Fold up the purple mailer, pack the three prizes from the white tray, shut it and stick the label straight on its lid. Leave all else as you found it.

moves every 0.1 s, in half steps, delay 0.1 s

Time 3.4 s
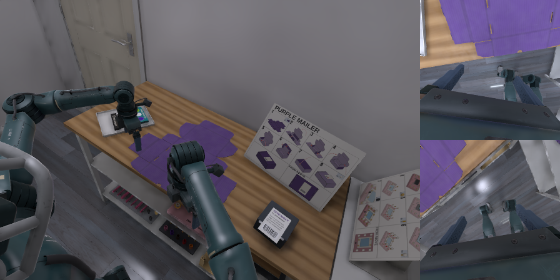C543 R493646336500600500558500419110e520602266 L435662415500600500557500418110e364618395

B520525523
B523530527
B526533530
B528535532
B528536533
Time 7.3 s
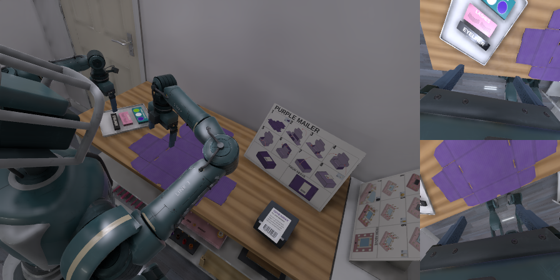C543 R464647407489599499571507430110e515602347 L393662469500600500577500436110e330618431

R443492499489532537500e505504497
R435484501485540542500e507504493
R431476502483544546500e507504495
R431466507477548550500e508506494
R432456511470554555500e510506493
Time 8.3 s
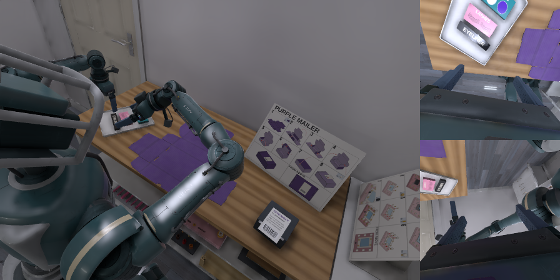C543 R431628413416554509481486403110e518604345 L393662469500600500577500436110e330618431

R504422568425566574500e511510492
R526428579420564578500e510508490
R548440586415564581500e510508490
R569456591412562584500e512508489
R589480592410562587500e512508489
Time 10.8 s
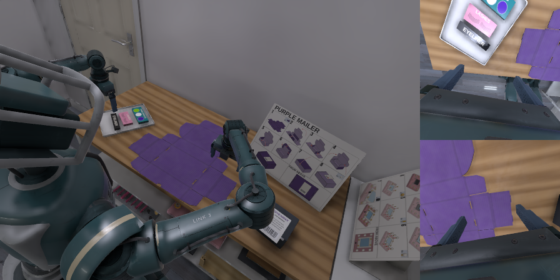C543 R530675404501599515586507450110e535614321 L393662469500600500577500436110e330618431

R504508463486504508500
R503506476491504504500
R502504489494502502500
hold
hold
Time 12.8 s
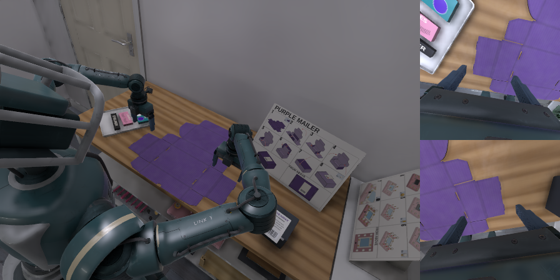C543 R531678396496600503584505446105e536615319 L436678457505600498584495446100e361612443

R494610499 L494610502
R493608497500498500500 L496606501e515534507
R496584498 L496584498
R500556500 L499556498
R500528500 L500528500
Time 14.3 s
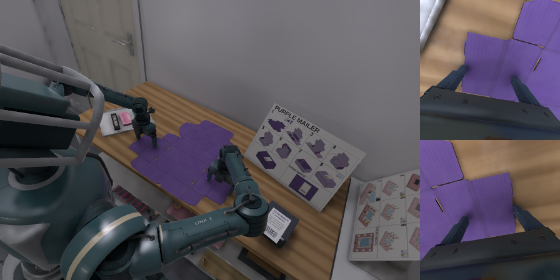C543 R527703397495600503584505447100e536628323 L438703455505600497584494446100e366621445

R489454508522500536500e515502458 L511454492476500466500
R484460511527500542500 L516460489473500458500
R477466516526500540500 L524466486475500461500
R468472520521500534500 L534470479479500466500
R456474528517500527500 L545474471483500473500
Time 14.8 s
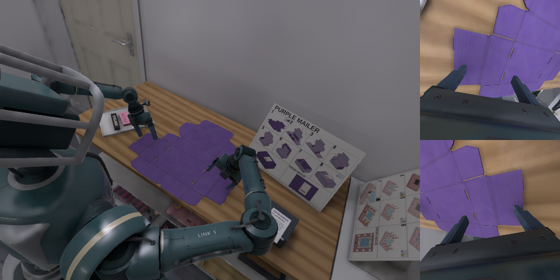C543 R523691399465591522577541451100e539630312 L441691452535591478577459451100e353624443

R446476535514500520500 L554478465486500480500e515502504
R441480538508500511500 L559480462492500489500e530494508
R448484534501500502500 L552482466499500498500e539490510
R485486510491500487500 L515486490508500511500e525476504
R523486484484500474500 L475488517516500526500e513470501
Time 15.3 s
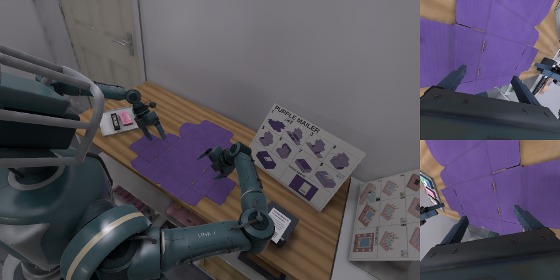C543 R510685408452582531569557456100e538632316 L455685444548582470570443456100e357625444

R539480472479500466500 L456480528521500534500e509464499
R545474481478500464460 L462474534525500536460e522458500
R560490509480500468460 L484492558522500531460e544472503
R573514542486502476460 L508514585517498525460e562486505
R565542562497502475460 L529542587521496512460
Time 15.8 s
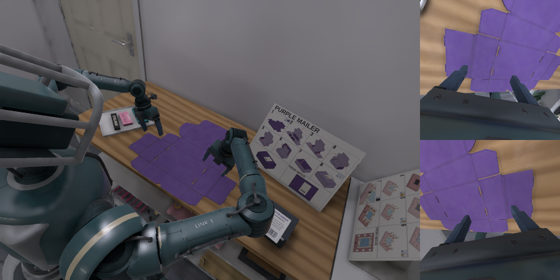C543 R520681405478596515582527449085e536622322 L448681452523596486581473448090e364616444

R549564566509504471466e476516549 L540560572530496501461
R530576564521504471500 L547574553537496494500
R518576561525504473500 L548576540536496489500
R508552539517504483500 L532550521523498491500
R500518514507502493500 L512518506
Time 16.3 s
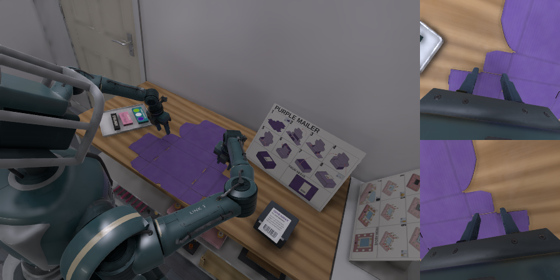C543 R532697422502597524584511447042e530627335 L458697470521597513584489447045e378620446

hold
hold
hold
hold
R498526501 L500520503
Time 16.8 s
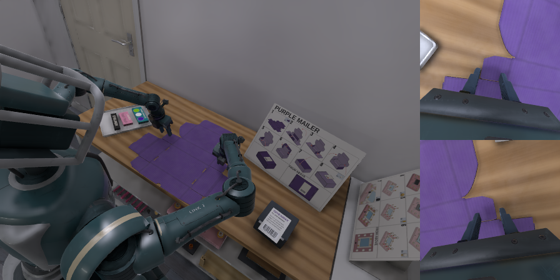C543 R532699424505596527584510447042e529628336 L460699471522596517584490447042e379621446

R497548502 L500538503
R497538502 L500540503e510514500
L500528500e510508500
L500516500
hold
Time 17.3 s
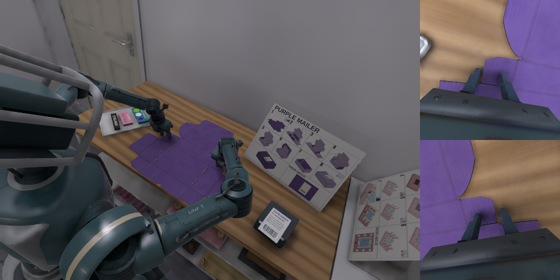C543 R532705424506596527584510447042e529631337 L460706471522596517584490447042e381623446

hold
R497504502 L500508500
R493502505 L502504499
R486502508 L509504496
R481498511501500502500 L516500491
R485486510502500503500 L515488490498500497500
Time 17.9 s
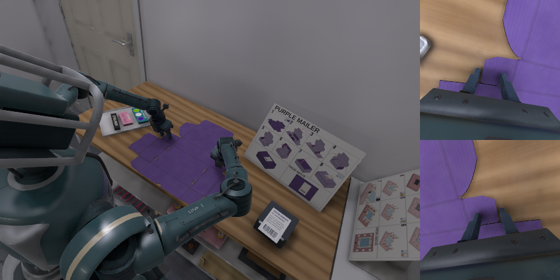C543 R530705425506596527584510447042e528631337 L460706471522596517584491447043e381623446

R492470506503500505500 L510472493495500493500
R487456506508500511500 L511458492492502486500
R482454510513500518500e512484482 L516454489489502481500
R479456515515498521500 L521454485485500479500
R474458518515498521500 L528456481485500479500
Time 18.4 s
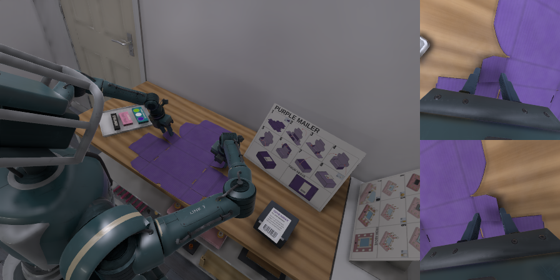C543 R528696426498595533582520447043e530629335 L462697470530595512583480448043e378622446

R464462522510500518500 L534462476489502484500
R463466524506500513500 L536466475492502489500
R487478509 L513480491
R518494487 L482496510498500497500
R539516475 L463516524e470502499
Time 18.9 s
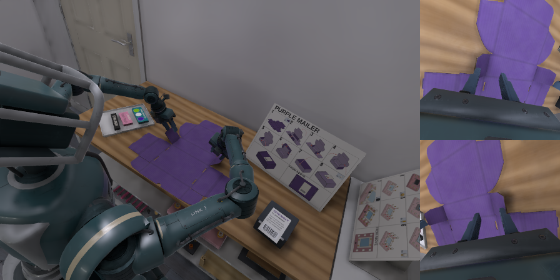C543 R523688430488592538580532449042e530627334 L467689467540592505580468449042e376621446

R540540474499500498500e508514477 L461538525501500502500e474508498
R526556484 L477552516
R503554498 L498554504
R482542510 L516542489
R472520519 L529522482
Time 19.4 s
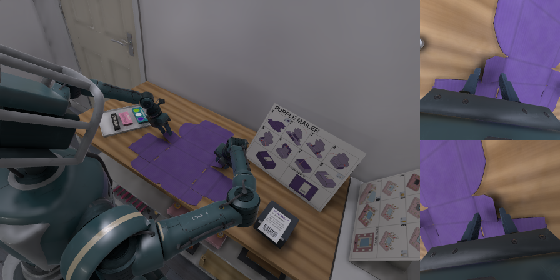C543 R529699426488592538580531449042e532632331 L461700470539592506580469449042e372625446

R472496519 L527496483
R473480517 L526480482
R469478519 L528476481
R474476518 L526476482
R469478519499500496500 L531478481502500503500
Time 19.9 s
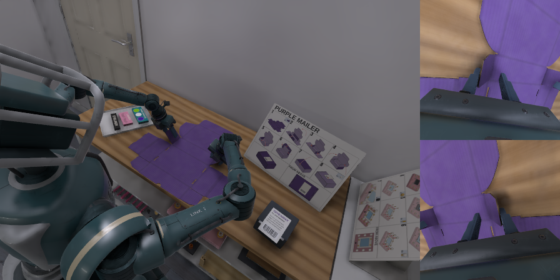C543 R522696430489592538580531449042e530632335 L469697466539592506580469449042e377624446

R466484521497500492500 L534486479505500507500
R460494526494500492500 L540494474506500508500e551484493
R456504531493500490500 L545504471507500510500e561486489
R457518530497500495500 L544518472503500505500e556500490
R464528522501500502500 L536528478499500498500
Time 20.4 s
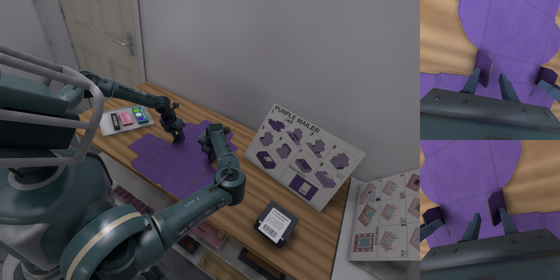C543 R511695437495594534582523448042e524629344 L479696459533594510582477448042e389621444

R476530514502500503500 L524530486
R485528510502500503500 L515528490498500497500
R493520505e495506506 L508520494
R497512502501500502500 L503512498
R500506500 L500506500
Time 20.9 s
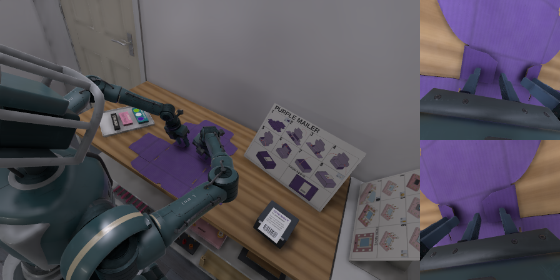C543 R506701440493593535582526448042e520632348 L484702456535593509582475448042e395625443

R500504500
hold
R502498499 L498498501
R508482494498500497500 L492484506501500502500
R518466490495500493500 L482468513503500505500
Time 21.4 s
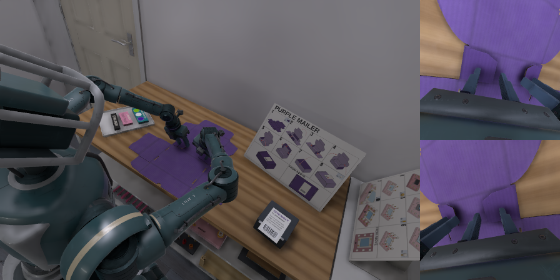C543 R506701440493593535582526448042e520632348 L484702456534593509582475448042e395625443

R529462482494500492500 L471462521506500508500
R539468475494500492500 L463468524506500508500
R545480471494500492500 L456480528507500510500e475476503
R541490464493500490500 L451488524505500511500
R507496444488498496500 L445496485498502514500
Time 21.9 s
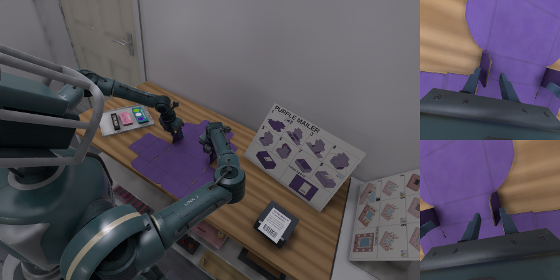C543 R517693433502595530583515447042e525626343 L473694462526595514583485447042e388618444

R476500424483498504540e525480466 L439502448490502514540
R487500419480498507540e524480461 L429500454488502514540
R515500421479498505540e522486462 L421500482487502516540
R533500425481498504540e523492457 L420500500487500516540
R540500431482498505540e520494459 L420500507489500515540
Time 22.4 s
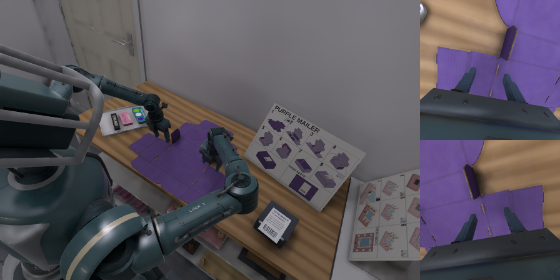C543 R517693414498599515584509447064e530622334 L456694455514599505584490447065e378616445

R541508433483500504500 L422508511490502514500
R540518435485500503500 L426518513492502513500e457504498
R535538446 L436536510e464506498
R527550459 L451550507497500502500
R516536477 L473538504498500501500
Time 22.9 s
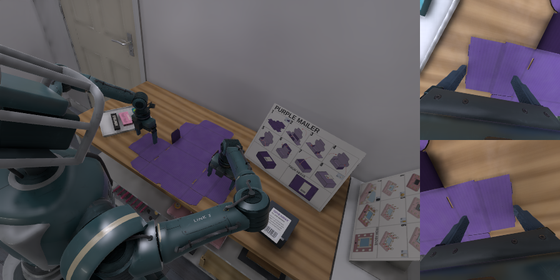C543 R528700397495600504584506446100e536624322 L435701457505600497584494446100e365618445

R504512492
L500500500
R500500500
R501502502 L500502500
R501514502 L502512499
R503524500499498498500 L502522499
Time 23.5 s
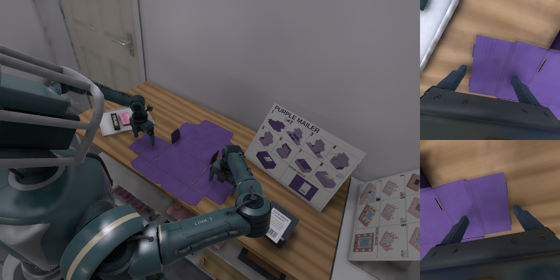C543 R529702396495600504584506446100e536625321 L434703457505600497584495446100e364619445

R503522500 L503520500
R500512503500500500500 L502512499
R495504503 L505506497
R492502506 L508506494
R487502509 L513504491
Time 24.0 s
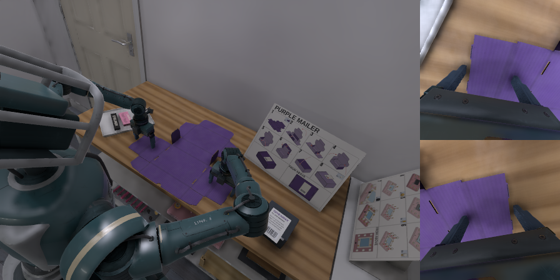C543 R529706396496600503584505447100e536627323 L435706457504600498584496446101e366621445

R485500510 L516500489
R490488507 L513490491
R493472505502500503500 L510474493497500495500
R489456505509500513500 L511456492491500484500
R486450508516498526500 L513450491483500473500
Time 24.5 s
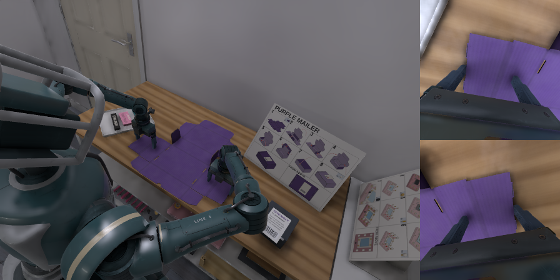C543 R528703397496600503584504446101e535626323 L436704456504600498584496447101e367620445

R481452511525498539500e515508458 L518452487475500461500
R476458514529500545500e516516452 L525458483471500455500
R466466521528500544500 L534464476472500456500
R453474530525498539500 L548472467475502461500
R434484541521498534500 L567482456477502467500
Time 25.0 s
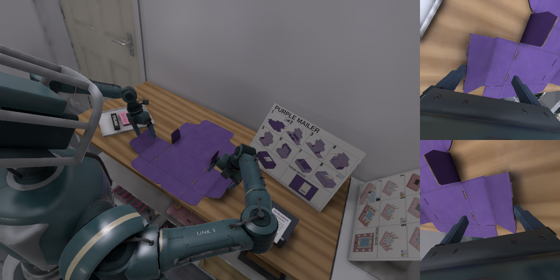C543 R525690398469593521578538450102e539627313 L438691455532593481579462451103e352622443

R422496549519498531500 L580494447479502470500e519516506
R419512552512498524500 L583512444482502478500e537514511
R433524544504498512500 L567526456488502489500e536510509
R478512518496500498500 L524514486500502503500e522496504
R519480485489500481500 L480480509514500517500
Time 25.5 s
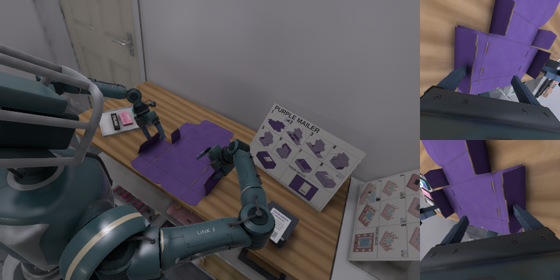C543 R510686409454584529571554455100e537630317 L454687445545584471572446455100e359623444

R539470472483500468500e496442505 L459472521521500529500
R537476469479500466460 L456476521521500534460
R509490443482500471460 L442490487519500528460
R480510412485500479460 L428512446515500521460
R465536408489500484460 L429536430513500518460
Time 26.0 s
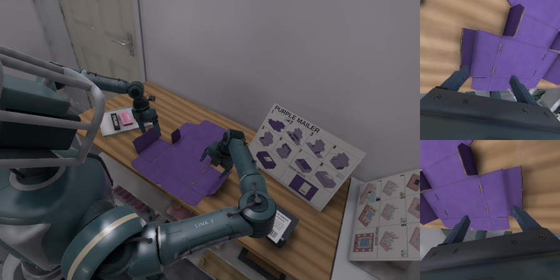C543 R515681400477596515581528449089e537619317 L445682446523596485581472448088e359614443

R462558424490500485462 L446556433509500516463e489502498
R459580445491500487500 L468578440506500513500e516508506
R460584464493500490500 L483586448505500511500
R473556482 L494558470
R491520494499500498500 L499520491501500502500
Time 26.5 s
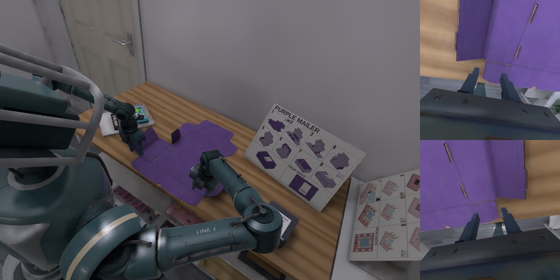C543 R505697382490599507584512447044e539621311 L432698429510599494584488447043e358616443

hold
hold
R503518500 L502514499
R503534498 L505530497
R502534499 L505530497
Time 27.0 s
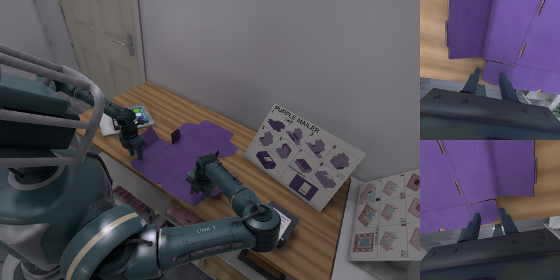C543 R504701381491599506584511447042e539623312 L432702428509599495584489447042e360617444

R500522503 L503522498
R492510506e496498515 L508510494
R486504508 L513504491
R484490509 L513490491
R487474506505498507500 L510474493495500493500
